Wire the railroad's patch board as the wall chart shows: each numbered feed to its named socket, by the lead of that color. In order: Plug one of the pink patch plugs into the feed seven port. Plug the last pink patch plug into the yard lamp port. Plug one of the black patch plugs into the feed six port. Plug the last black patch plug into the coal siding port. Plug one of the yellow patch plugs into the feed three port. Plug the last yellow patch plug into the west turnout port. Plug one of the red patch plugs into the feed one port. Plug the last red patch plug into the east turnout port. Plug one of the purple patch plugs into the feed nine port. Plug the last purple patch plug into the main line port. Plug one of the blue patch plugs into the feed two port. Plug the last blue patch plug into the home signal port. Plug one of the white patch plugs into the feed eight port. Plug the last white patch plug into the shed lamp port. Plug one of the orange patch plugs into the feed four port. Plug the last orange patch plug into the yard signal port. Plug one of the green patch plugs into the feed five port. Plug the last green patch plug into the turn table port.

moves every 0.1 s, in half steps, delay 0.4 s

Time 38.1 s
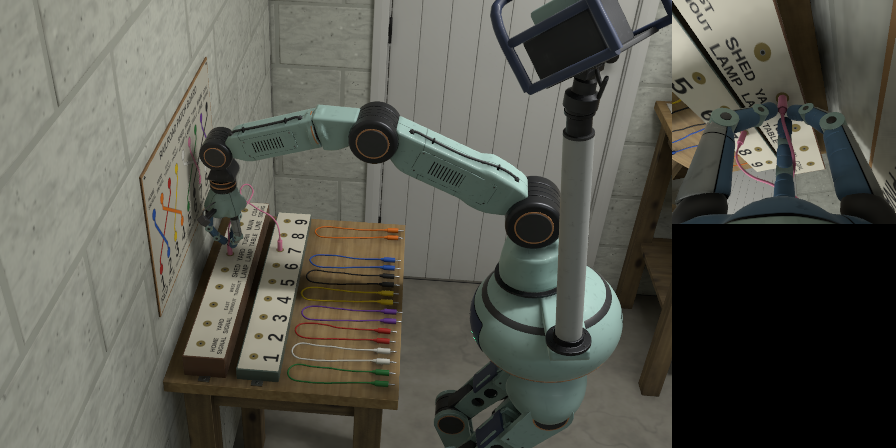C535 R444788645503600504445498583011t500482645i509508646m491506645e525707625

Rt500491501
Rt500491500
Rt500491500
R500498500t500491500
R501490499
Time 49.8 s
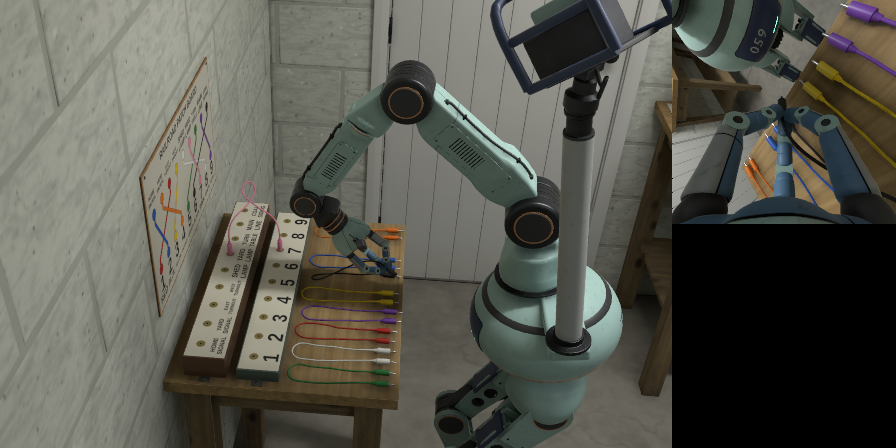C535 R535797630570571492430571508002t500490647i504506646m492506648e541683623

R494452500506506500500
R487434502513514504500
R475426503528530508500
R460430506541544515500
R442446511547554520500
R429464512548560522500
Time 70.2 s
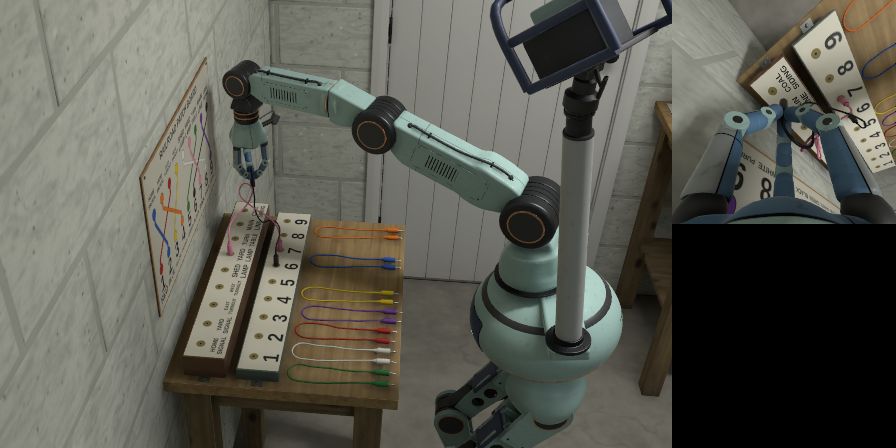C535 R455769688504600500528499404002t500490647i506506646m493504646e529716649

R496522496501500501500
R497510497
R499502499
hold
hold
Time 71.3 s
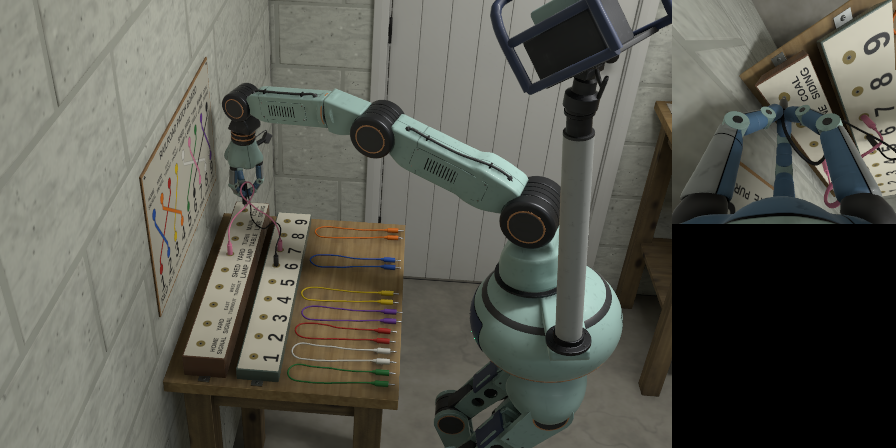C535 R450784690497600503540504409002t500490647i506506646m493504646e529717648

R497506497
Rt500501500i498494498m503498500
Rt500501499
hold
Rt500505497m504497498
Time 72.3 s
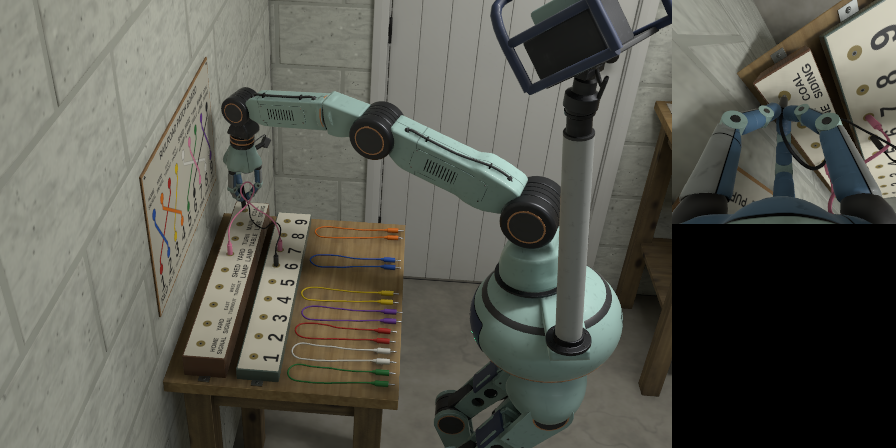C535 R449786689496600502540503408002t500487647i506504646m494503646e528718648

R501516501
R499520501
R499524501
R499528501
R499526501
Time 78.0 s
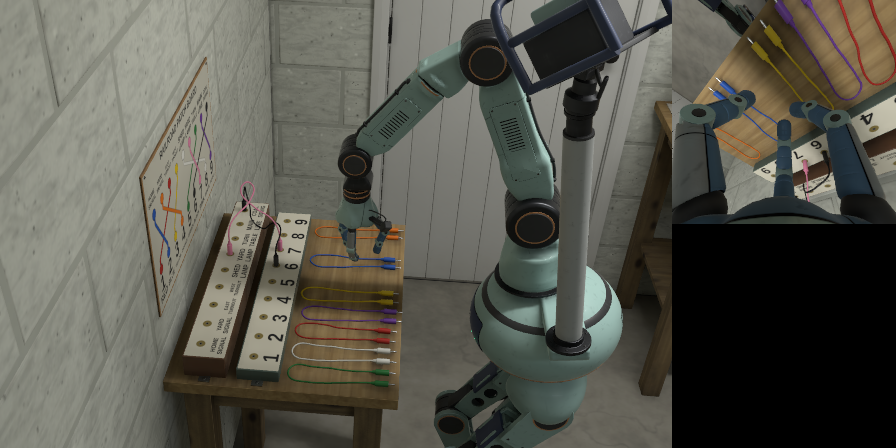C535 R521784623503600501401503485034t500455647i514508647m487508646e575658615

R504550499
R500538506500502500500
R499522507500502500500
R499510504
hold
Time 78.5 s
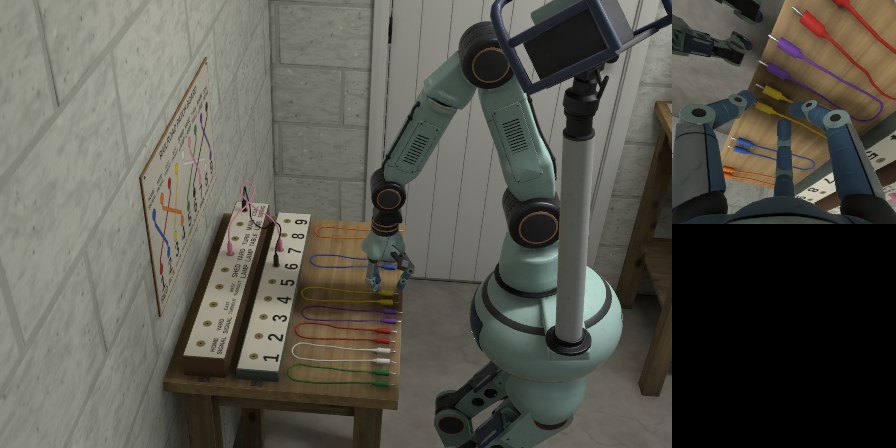C535 R532797614499600500401499511034t500455647i514508647m487508646e575658612

R500500500
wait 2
R501512499
R501522499500498500500
R499524499
R500522500
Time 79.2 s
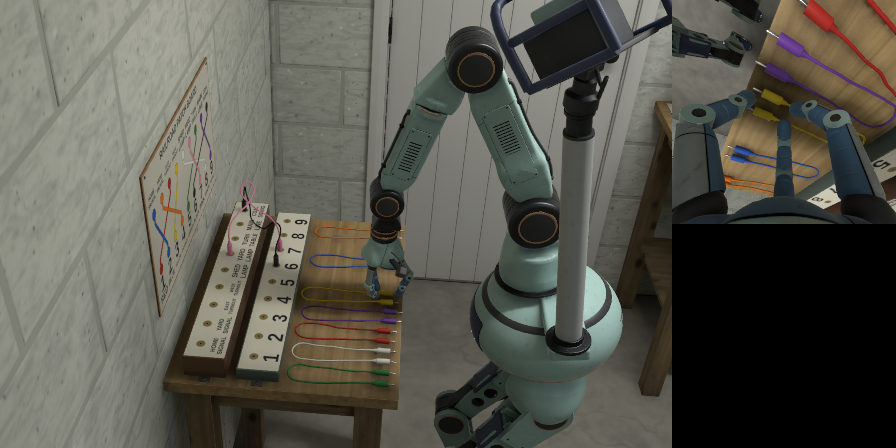C535 R532802615499600500401499512034t500455647i514508647m487508646e569661613

R500518500
R500512500
R500506500t500499500
R500502500
hold
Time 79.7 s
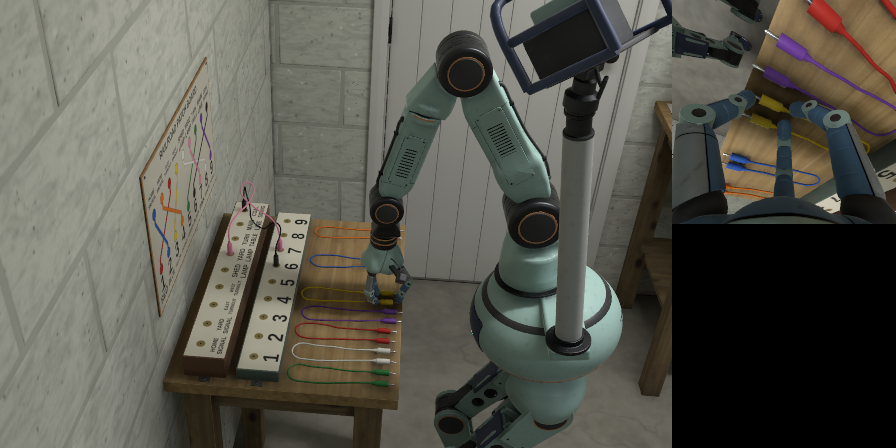C535 R532806614499600500401499511034t500455647i514508647m487508646e564663613

hold
Rt500500499
Rt500501499
Ri497498500m503498500
Rt500501500
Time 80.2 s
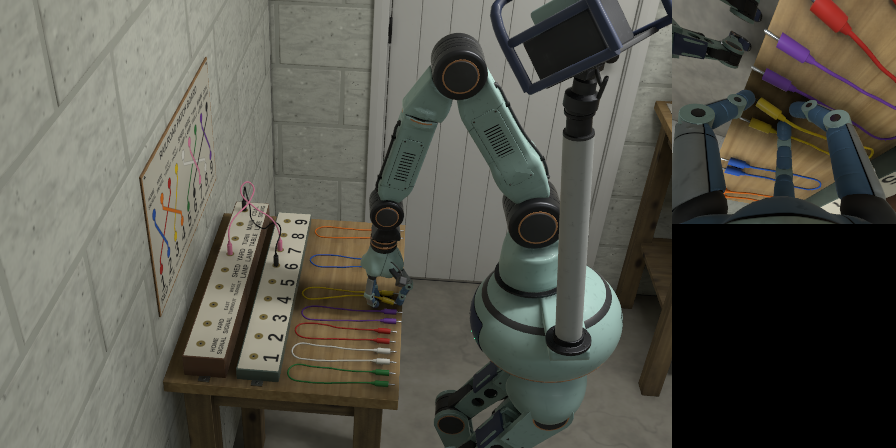C535 R532808614499600500401499511035t500455647i514508647m487508646e562664613

Rt500501501
Rt500501502i497498500m503498500
Ri496498500m503498500
Rt500500501i496498499m504498499
Rt500499500i496498498m503498499
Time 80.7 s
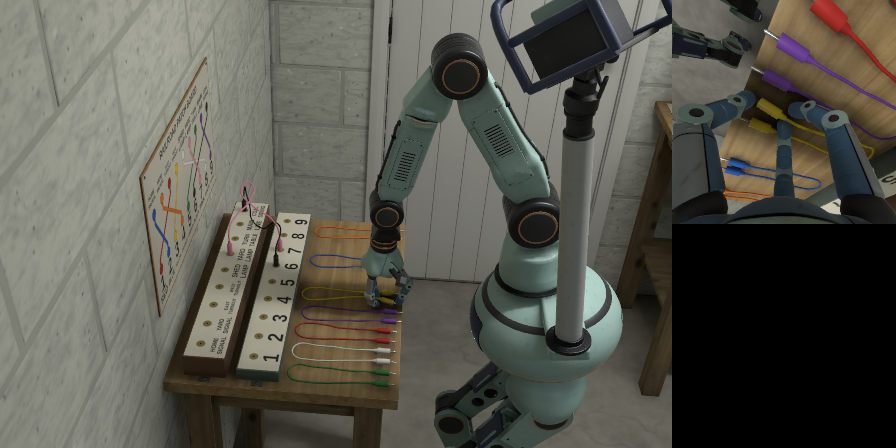C535 R532808614499600500401499511032t500455646i512507647m489507646e562664613

Rt500498499
Rt500498498i495497498m504497499
Rt500497498m505497498
Rt500499499m503498499
Rt500501500i499500499m501500499
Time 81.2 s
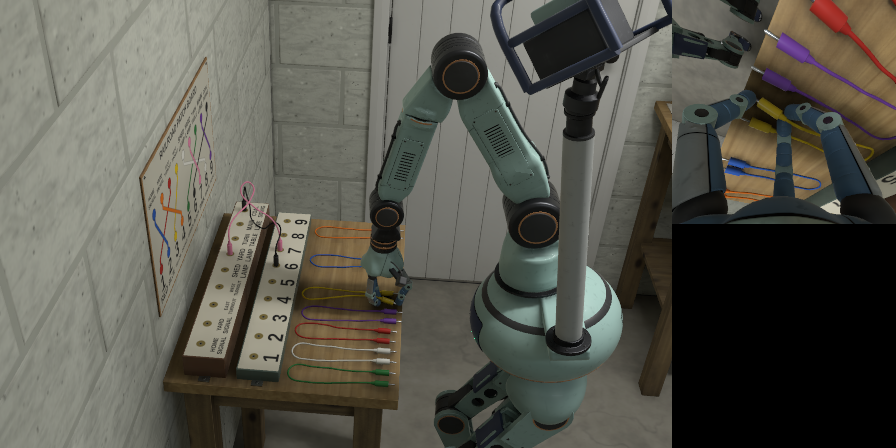C535 R532808614499600500401499511025t500456648i508505646m493504646e562664613

Rt500502501i499501500m500501500
R500500500500500492500i499501500
R497500500497500475500
R497500500495500462500
R496498501495500456500
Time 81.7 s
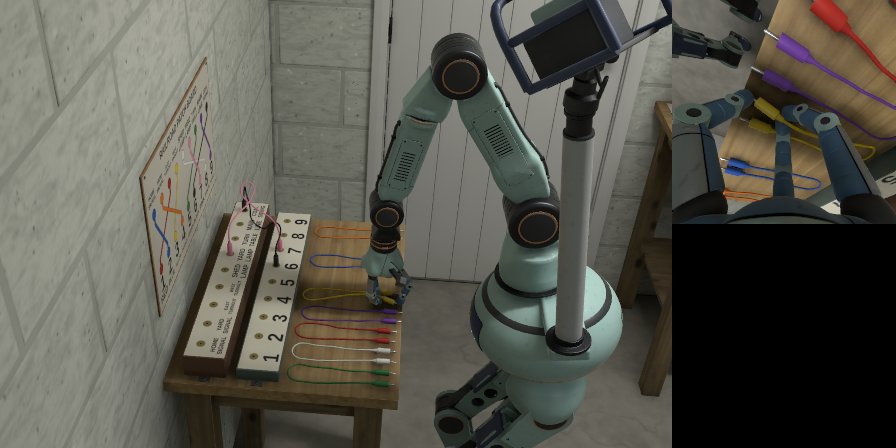C535 R532808614499600500401499511024t500453646i506502646m494502646e562664613

R497500500496500458500
R497500500496500458500
R497500500496500458500
R499502501495500456500
R499502501495500456500
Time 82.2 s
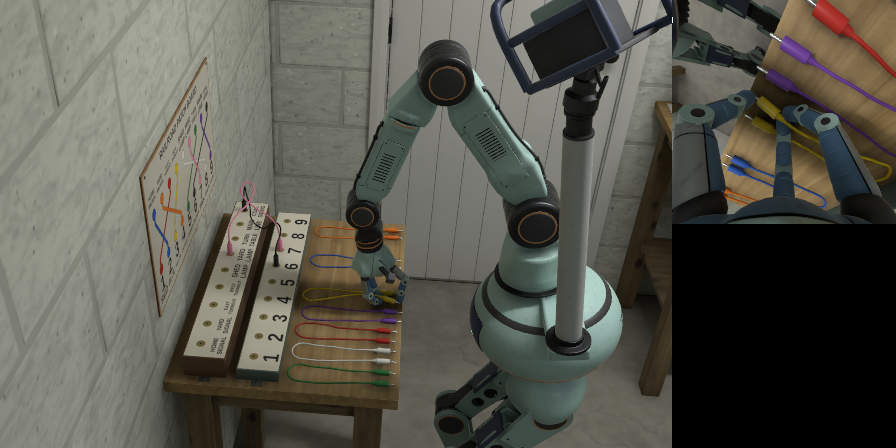C535 R532808614523597497403523511023t500455647i505503646m494503646e555669614

R497502500496500458500
R497502500497500469500
R500500500498500484500
hold
hold
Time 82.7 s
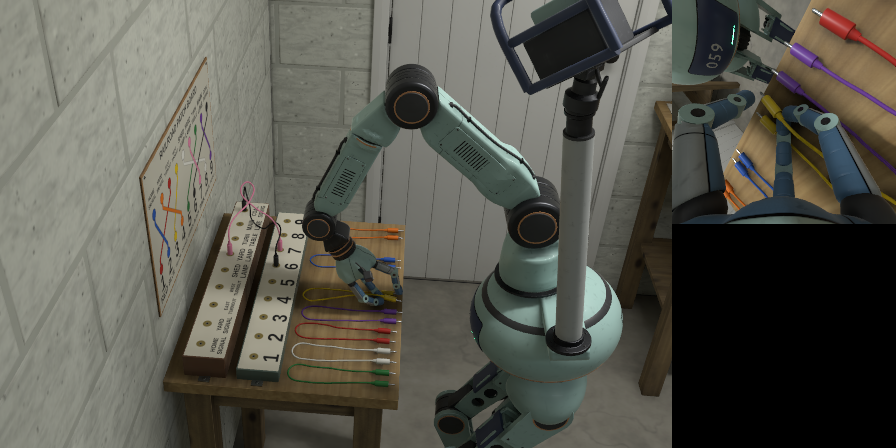C535 R532807614560580493420560509023t500455647i505503646m494503646e540683615

hold
hold
Rt500505501
Rt500503502
Rt500503502
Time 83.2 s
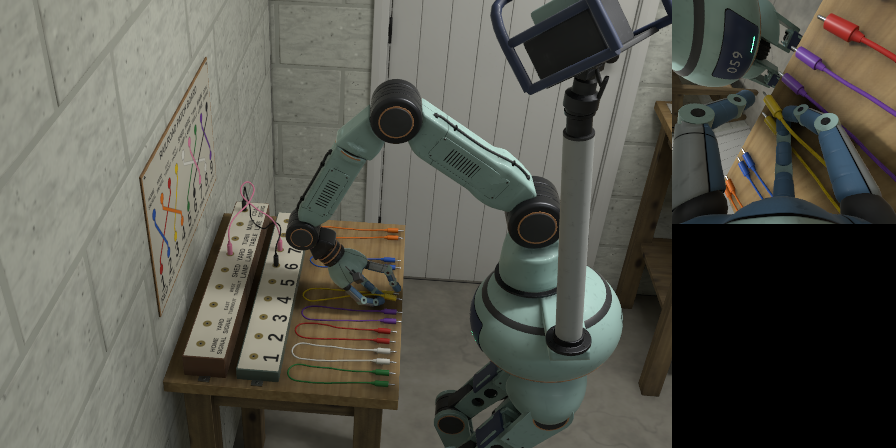C535 R532807614570571492430571508023t500455647i505503646m494503646e534690615

Rt500503502
hold
Rt500504502
Rt500504502
Rt500505501
Rt500507500
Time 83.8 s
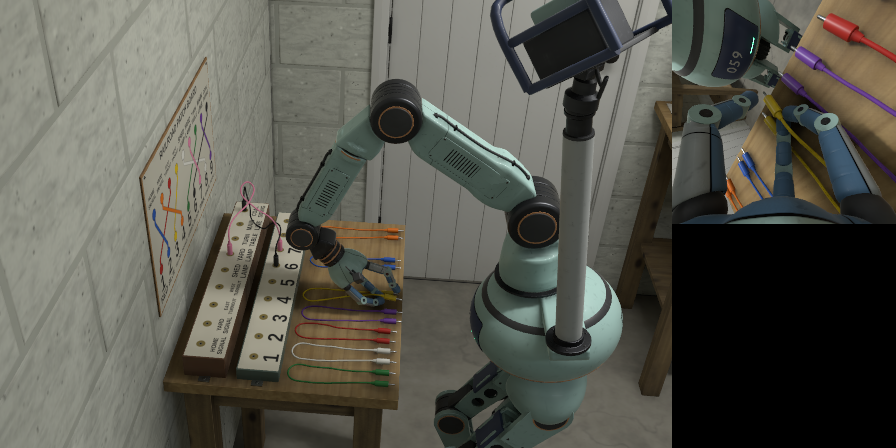C535 R532807614570571492430571508020t500459649i505503646m494503646e534689615

Rt500508499
Rt500508499
Rt500508499
Rt500507499
R500496500t500507499
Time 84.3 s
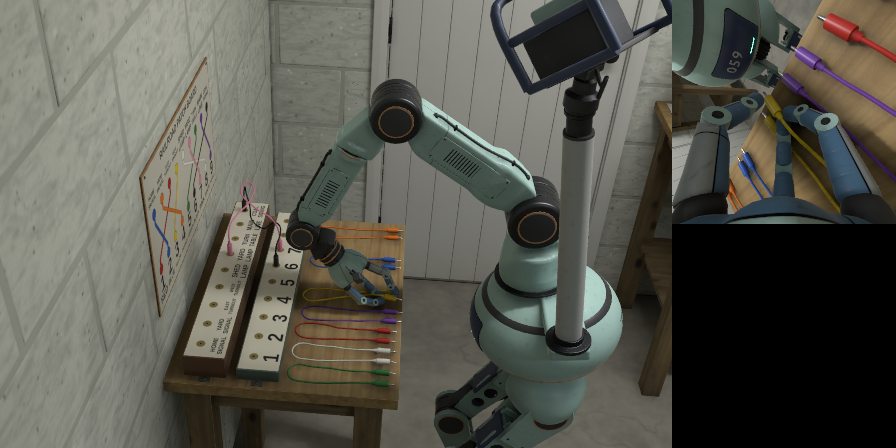C535 R532807614570571492430571508015t500466651i505503646m494503646e534689615

R500490500t500507499
R500482500t500507499
R500474500t500508498i500498499m501499499
R500468500t500509497i500497498m501498498
R500466500t500510496i501495498
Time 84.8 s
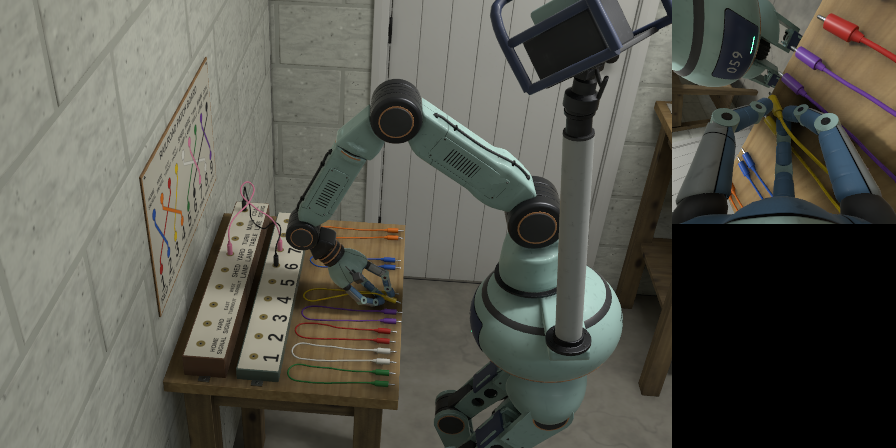C535 R532807614570571492430571508008t500477649i505504646m494503646e534689615

R500472500t500511496i500494498m501496498
R500478500t500512495i499493498m501495498
R500488500
hold
hold
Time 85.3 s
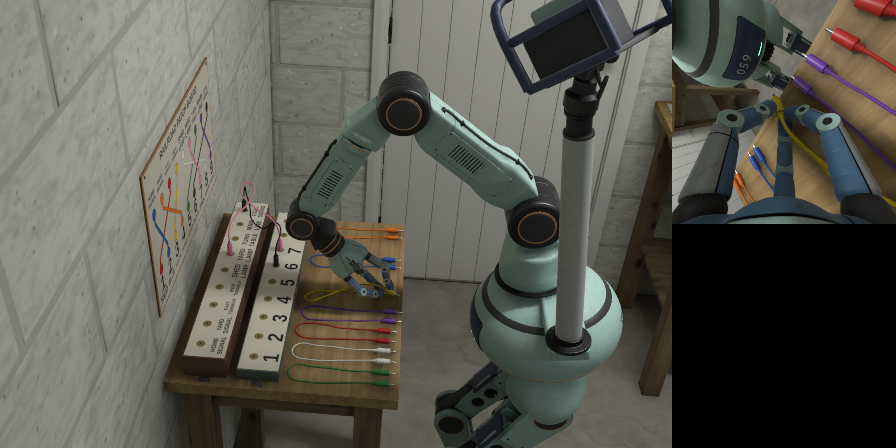C535 R532800614570571492430571508006t500482649i506505645m494505645e538685615

hold
R500490500
R497476500
R489456497509504503500
R477440492520510505500
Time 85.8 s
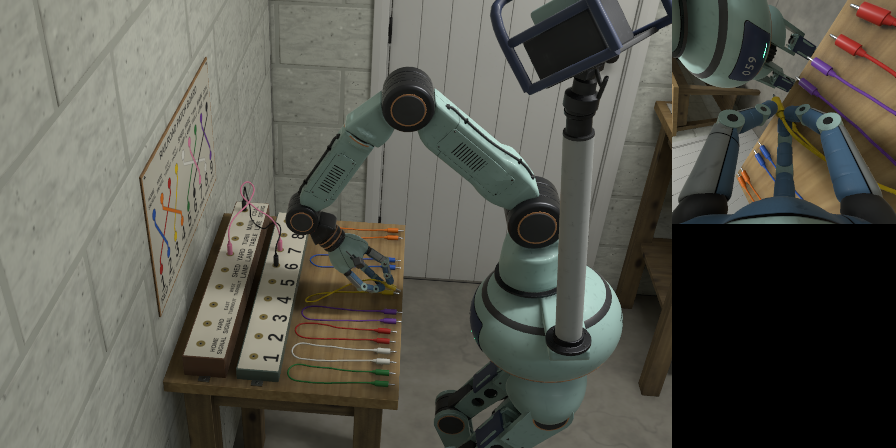C535 R533797614570571492430571508006t500483649i506505646m494505645e540683615

R457438484534520514500
R436448477547530520500
R420462470553538526500
R413478469553544529500
R410488469551550533500
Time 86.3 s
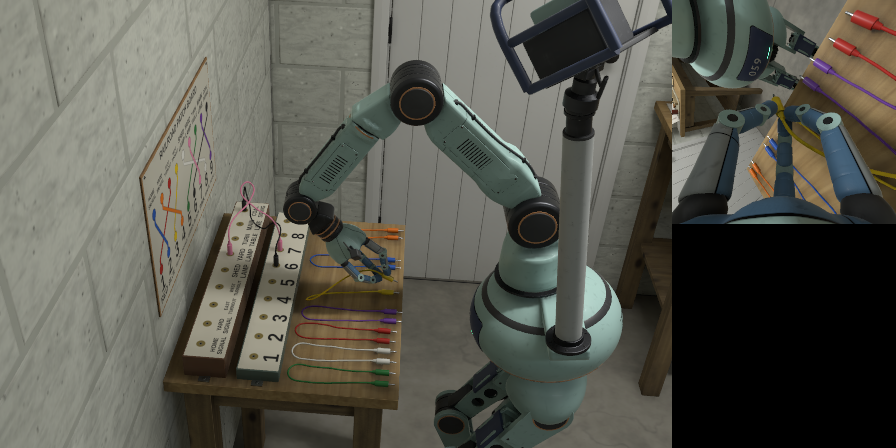C535 R530788614569573495429568515006t500483649i506505646m494505645e544678614

R410492469547552535500
R412492467542554538500
R413494469539558538500
R412498470535562539500
R410500469530562541500
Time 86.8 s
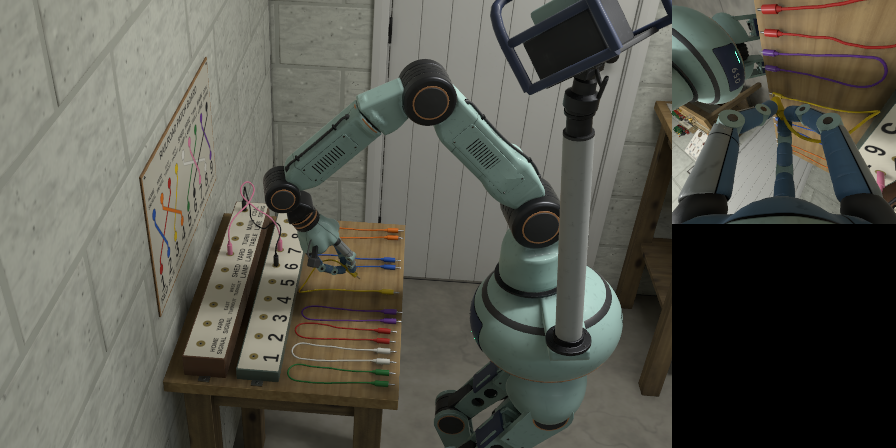C535 R508779607550586511432532566006t500483649i506505646m494504645e547675606

R412500470526564542500
R415502470523564542500
R425508474519560538500
R437514478513552532500
R459526488507534524500
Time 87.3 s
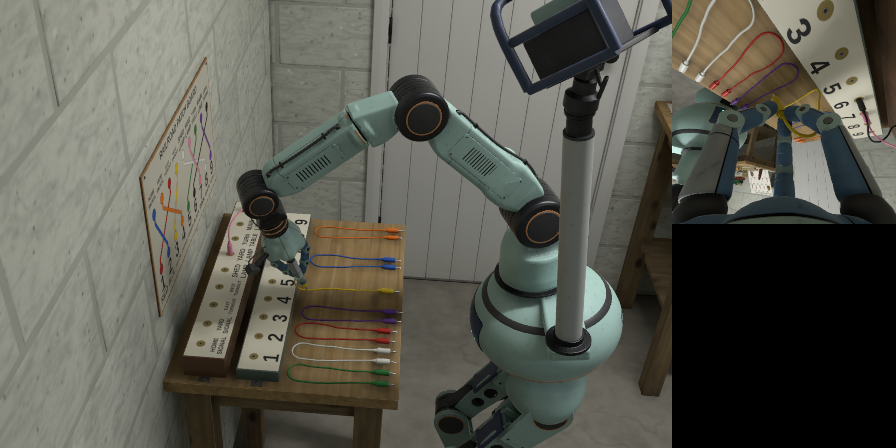C535 R484778599528593521476485596006t500483649i507505646m494504645e542681600

R480536495504518513500
R496542499501508504500
R504544501
R507534504
R507518504
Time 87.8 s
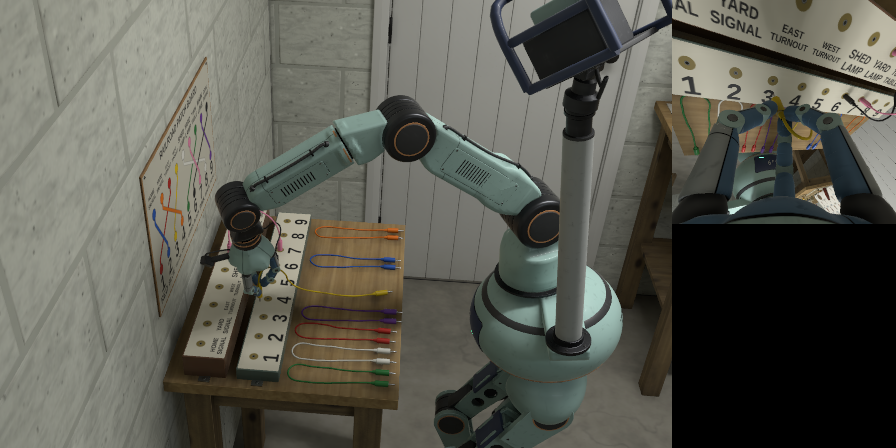C535 R465781593511596527531471591006t500483649i507505646m494504645e536689595

R506508503
hold
hold
hold
hold
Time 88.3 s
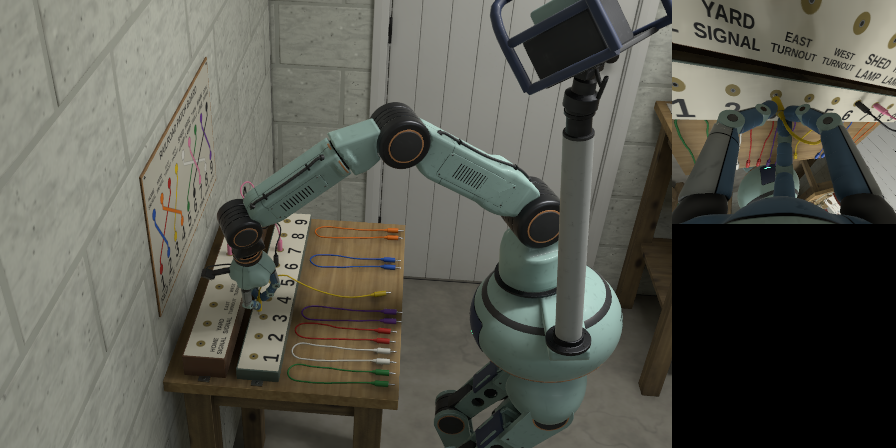C535 R465790594510596527534471589006t500483649i507505646m494504645e534692595

R503506503504500496500
R504510504507500493500
R504510504506500494500
R504508504
R507508504
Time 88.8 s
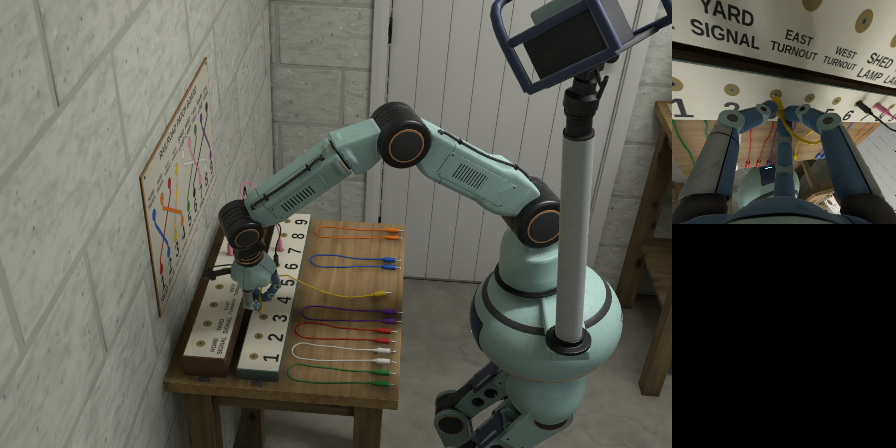C535 R465790594510596527534471589006t500483649i507505646m494504645e534691595

R506508503
hold
hold
hold
R500504500t500510496i497497498m503498499
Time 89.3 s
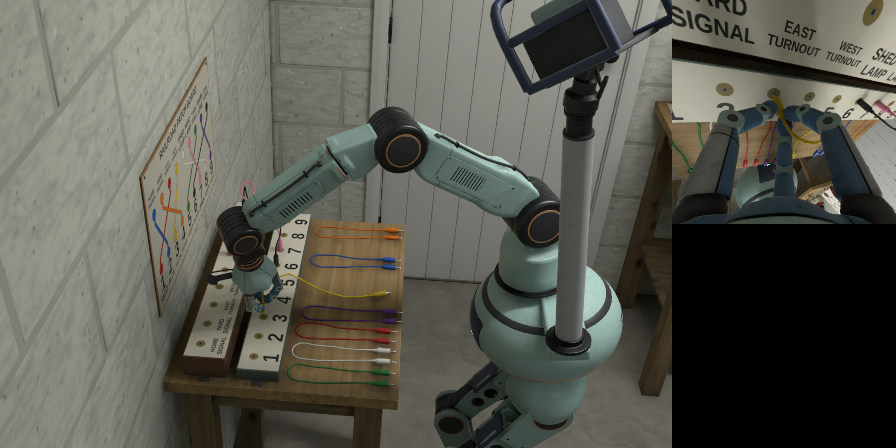C535 R467793595514594531533467588006t500483649i507505646m494504645e533694594

R500508500t500515493i491494494m508494495
R497510500t500519490i486490490m513491490
R497512500t500518491m513490491
R499516499
R500518500
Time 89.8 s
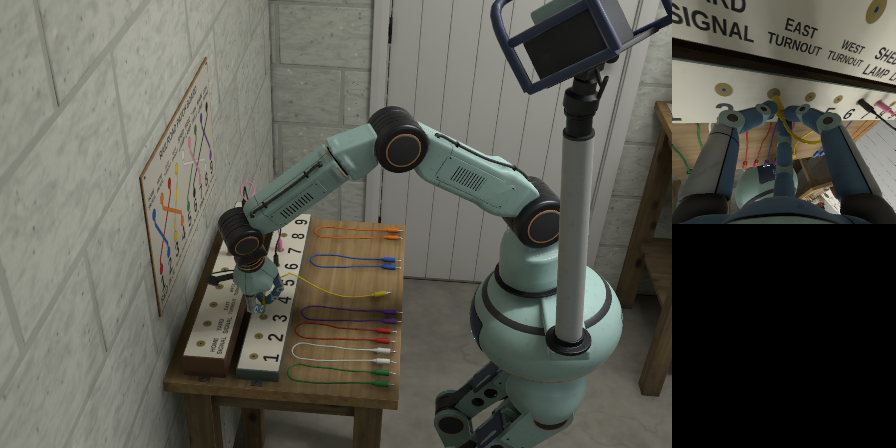C535 R467793595514594530533467588006t500483649i506505646m494505645e533694594

R500516500
R500520500t500513494i491491494m508492495
R500524500t500509496i496494497m503495498
R500526500
R499500499
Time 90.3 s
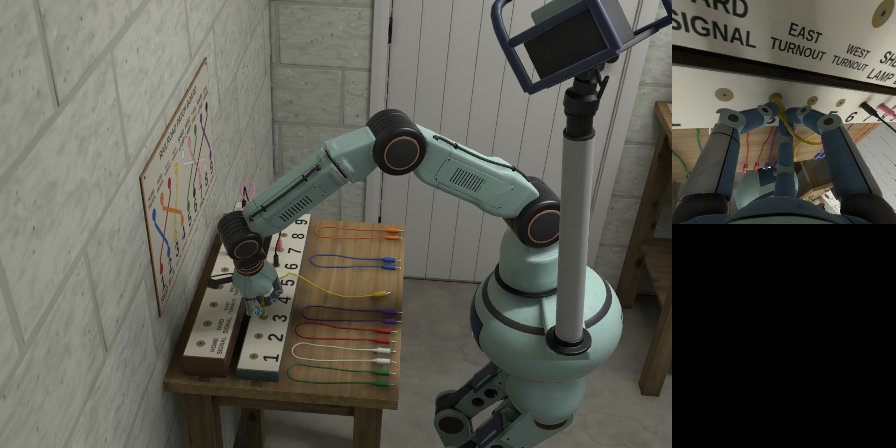C535 R467795595513594531533467588005t500485648i505507645m495506645e532695594

R499500501
hold
Ri495493497m505494497
Rt500510496m505493497
Rt500511495i493492496m506493496
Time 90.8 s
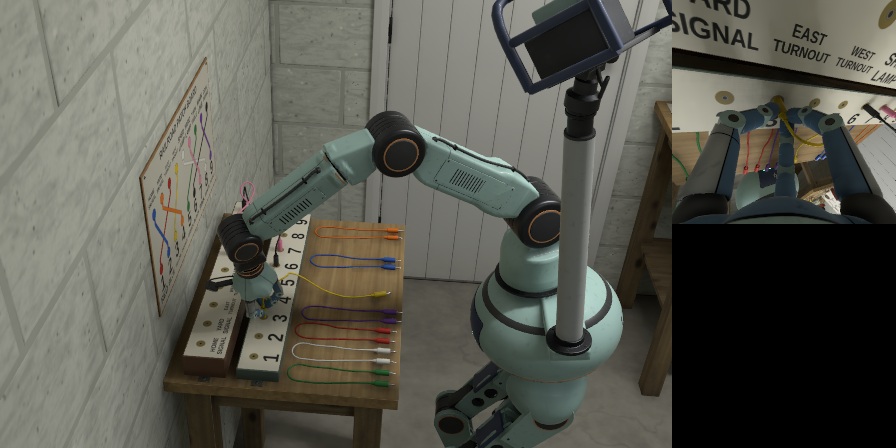C535 R467796595514594531533467588006t500486648i506508645m495507645e532696594

Ri492491494m507492495
R501502501t500513494i491491494m508492494
R501500501i490490493m509491493
R501498501t500514493i489490492m510491493
Rt500515492i488489491m511490492
hold
Rt500517491i487489490m512490491
Rt500510495i493494495m506495495
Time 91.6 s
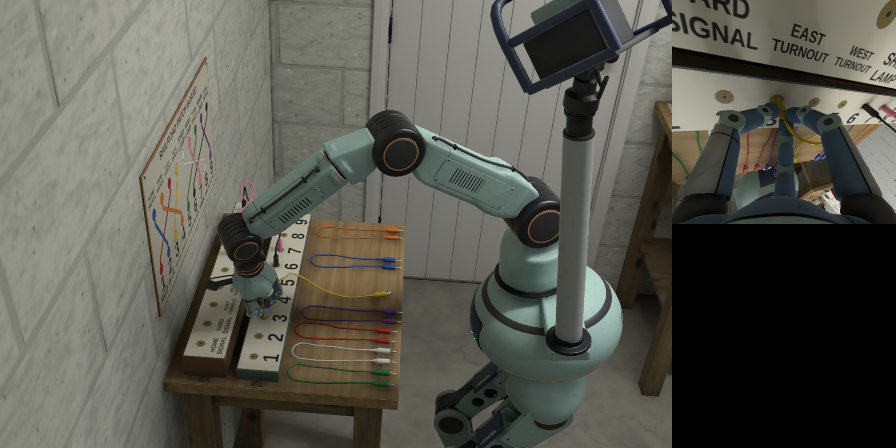C535 R467796595514594530533467588005t500485648i505507646m495506645e532695594

Rt500496499i504502500m496502500
hold
Rt500495499
Rt500495499i504502500m496502500
Rt500495499i505502501m496502501
Rt500493500i504500501m496501501
Rt500492500
Rt500491501i501499501m498499501
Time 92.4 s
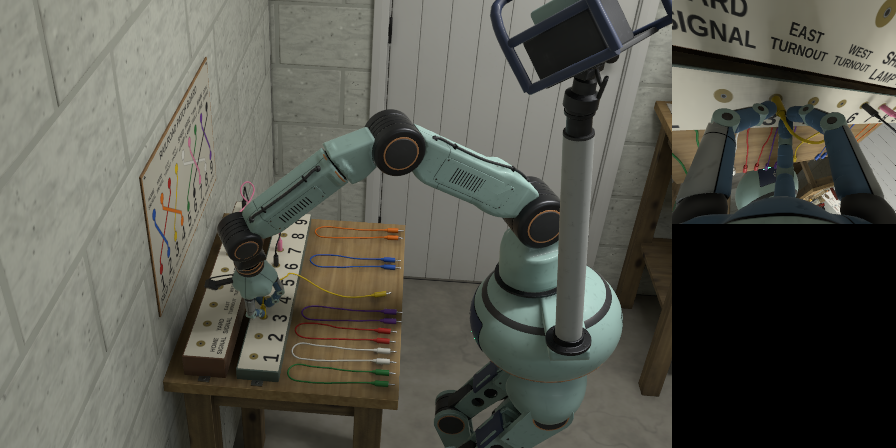C535 R467796595514594530533467588012t500481647i508508645m492507645e532695594

Rt500491501
Rt500491501
Rt500491500i500499500
Rt500492500
Rt500493499
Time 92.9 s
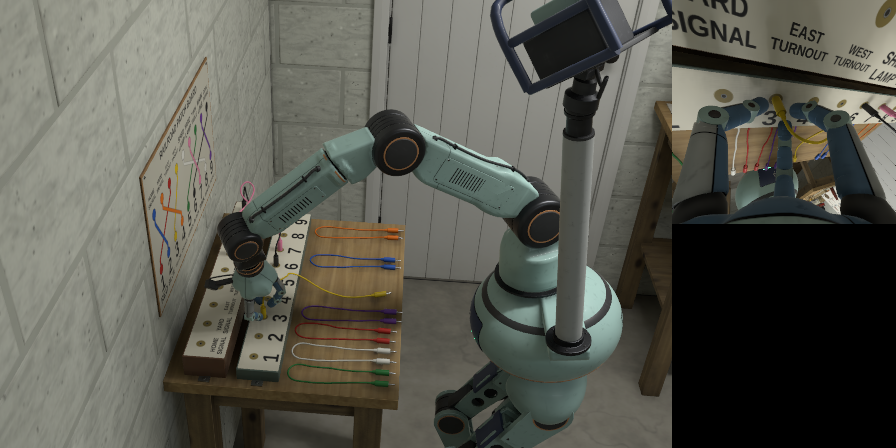C535 R467796595514594531533467588024t500470646i513509646m488508646e532695594

R500494500
R500482500
R499464499
R499446499
R501442501499496499500
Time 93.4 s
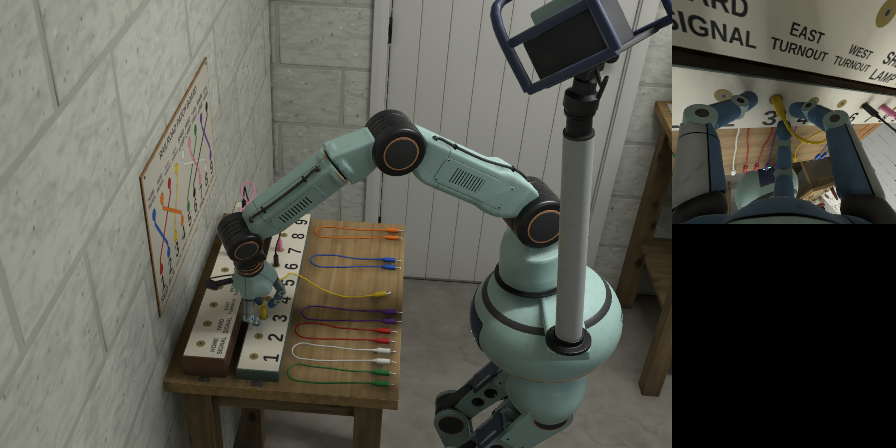C535 R467796595514594531533467588033t500458647i513508647m487508646e532695594

R507450504497490497500
R517470508493474493500
R530488512487456487500
R546498519483444483500
R557502525478436482500
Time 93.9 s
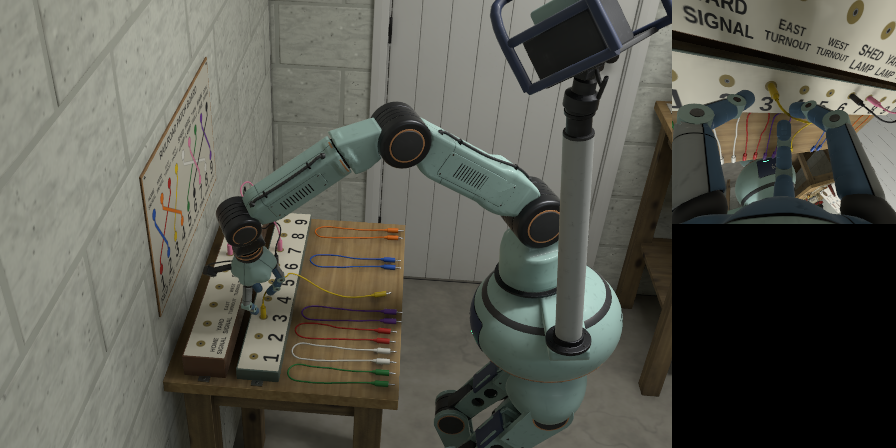C535 R467785595513594530532467589035t500455646i513508647m487508646e535690595

R568506530478432482500
R578508534477430483500
R583508535477432486500
R583506535480432489500
R583506535480432492500
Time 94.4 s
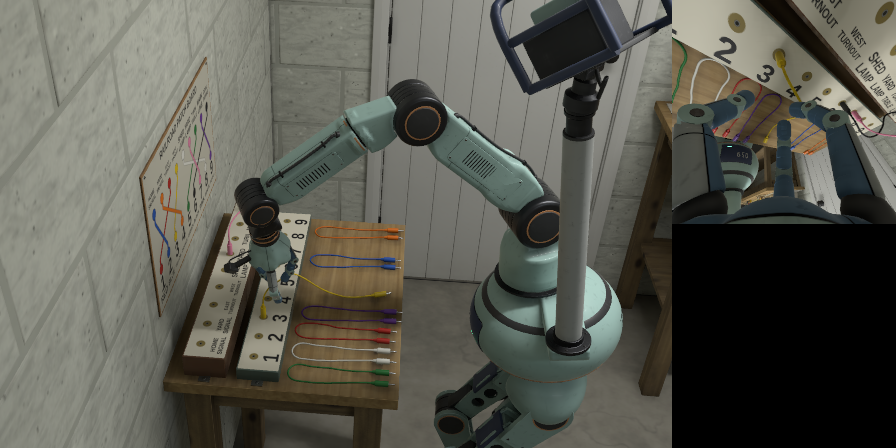C535 R476782599513596523490478597035t500455646i513508647m487508646e543680599

R581506534482434493500
R584506534482432496500
R584508534482432499500
R580508533484432502500
R574506530487432504500
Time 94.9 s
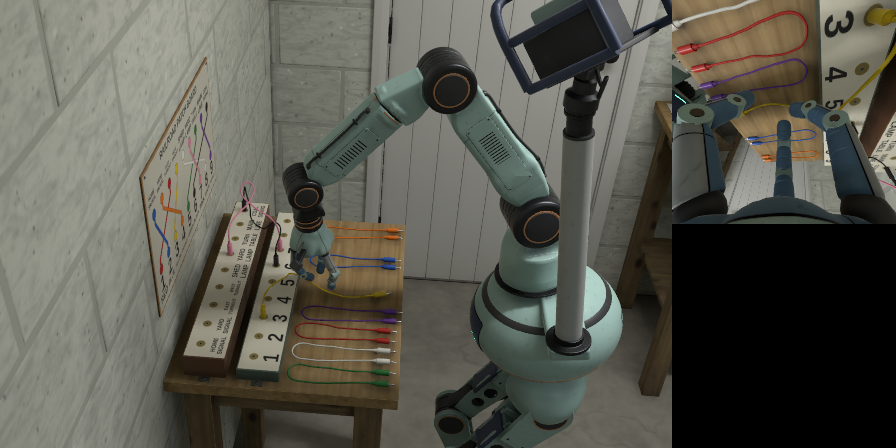C535 R499784607512599512431500572035t500455646i513508647m487508646e557667607

R563512524490432510500
R550520520493436510500
R534532514496450507500
R521544507499468504500
R510550504500484503500
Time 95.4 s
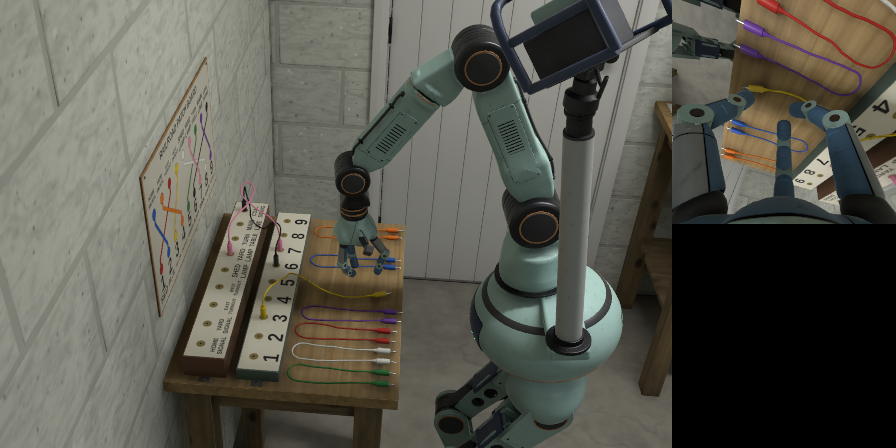C535 R520786616507600502402506517035t500455646i513508647m487508646e573659612

R501550504
R497538506501502501500
R497524506
R499512504
hold
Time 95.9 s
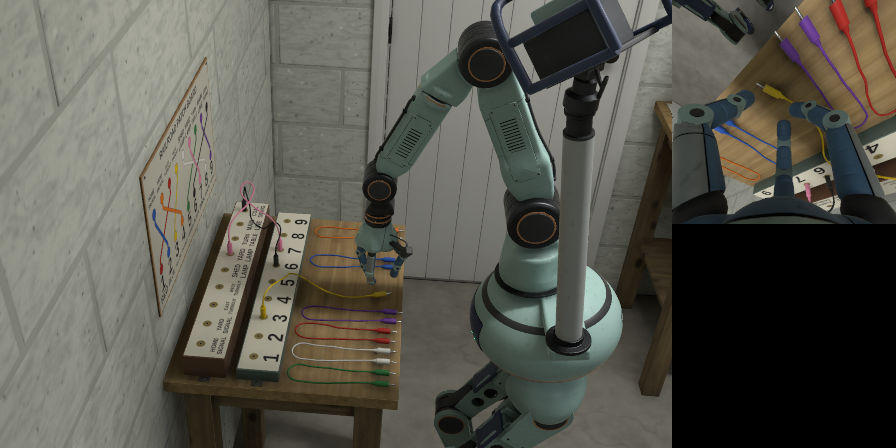C535 R529796619499600500402499478035t500455646i513508647m487508646e573659614

hold
R500510500500502500500
R500520500
R500524500
R503522500
